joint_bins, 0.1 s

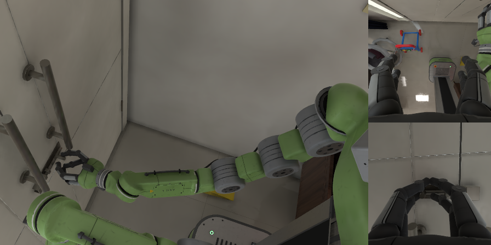R joints -26 21 12 61 117 46 134, 758 -9 837, 94 -9 -33, 10 99 0, 0, tips 18 -6 146, 18 7 146, -18 8 145, -18 -27 150. L joints 4 28 83 7 108 161 -166, 591 230 1013, 0 0 -100, 0 -100 0, 126, tips 18 74 147, 18 -74 147, -18 -74 147, -18 74 147. Torso joints 626. Camera 409 357 1939, 2 -52 -85, -95 -29 15

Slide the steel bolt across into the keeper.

126 131 127 126 125 129 131 0 128 128 128 128 128 128 128 128 128 128 128 128 128 128 127 128 128 128 128 255 128 128 128 128 128 128 128 128 128 128 128 128 128
